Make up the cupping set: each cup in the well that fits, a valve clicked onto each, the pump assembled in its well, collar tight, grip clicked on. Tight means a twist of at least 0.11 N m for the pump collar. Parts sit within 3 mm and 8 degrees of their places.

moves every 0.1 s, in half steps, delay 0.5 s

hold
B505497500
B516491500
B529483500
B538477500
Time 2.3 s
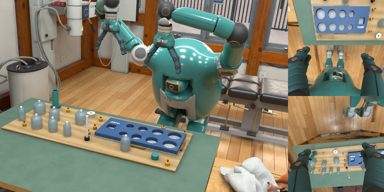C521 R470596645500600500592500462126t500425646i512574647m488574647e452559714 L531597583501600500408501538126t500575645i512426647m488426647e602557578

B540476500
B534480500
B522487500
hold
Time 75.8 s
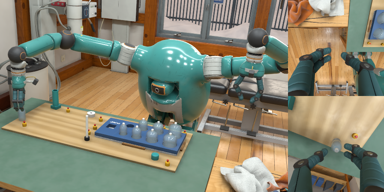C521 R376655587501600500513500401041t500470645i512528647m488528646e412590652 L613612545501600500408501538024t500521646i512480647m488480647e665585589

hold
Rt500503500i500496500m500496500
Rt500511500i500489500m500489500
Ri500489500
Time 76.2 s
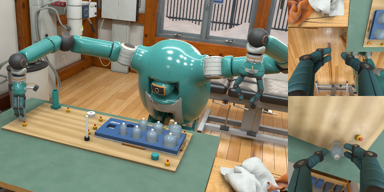C521 R376660587500600499513499401041t500470645i512528647m488528646e412592652 L613612545501600500408501538024t500521646i512480647m488480647e665585589

Rt500502500i500498500m500498500
Rt500504498i500496498m500497499
Rt500510496i500492497m500494497
R504500499t500512496i500491497m500492497
R524492498t500512496i500490497m500491497
R546482495
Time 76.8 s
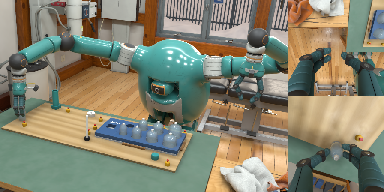C521 R376660587500600499513499401027t500477646i512522647m488521647e412592652 L613612545501600500408501538024t500521646i512480647m488480647e665585589

R574478492i500490497e500478524
R594480491e502474524
R604484489
R606488489500500498500
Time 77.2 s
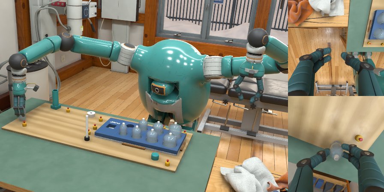C521 R377660587501600500513500401026t500478644i512521646m488521646e411591653 L613612545501600500408501538024t500521646i512480647m488480647e665585589

R604488489
R604488489
R606488489500500498500e508484485
R606490489
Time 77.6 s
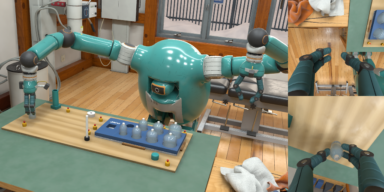C521 R394655586500600500513500401026t500478644i512521646m488520646e412587658 L613612545501600500408501538024t500521646i512480647m488480647e665585589

R606490489
R606492489
R606492491
R606492491498500498500e520482458
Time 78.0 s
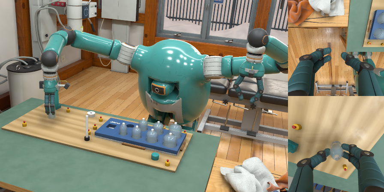C521 R417653583500600499513499401026t500478644i512521646m488520646e413584657 L613612545501600500408501538024t500521646i512480647m488480647e665585589

R604492489e525478453
R606492489
R606494489
R606494489
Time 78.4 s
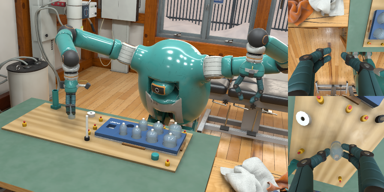C521 R437651581500600500513500401026t500478644i512521646m488520646e414582652 L613612545501600500408501538024t500521646i512480647m488480647e665585589

R606496491e546482436
R606496489e554480435
R604502491e555488437
R598506490e555494440
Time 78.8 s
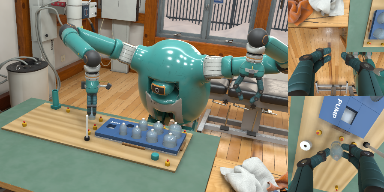C521 R463649579501600499513499401026t500478644i512521646m488520646e421578638 L613612545501600500408501538024t500521646i512480647m488480647e664585589

R574512492e545498454
R546514497500500498500e530502471
R522510498
hold
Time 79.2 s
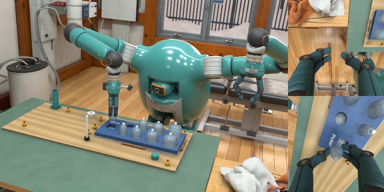C521 R486648577500600499513499401026t500478644i512521646m488520646e432574623 L613612545501600500408501538024t500521646i512480647m488480647e665585589

hold
hold
R498506500
R496514501502500498500
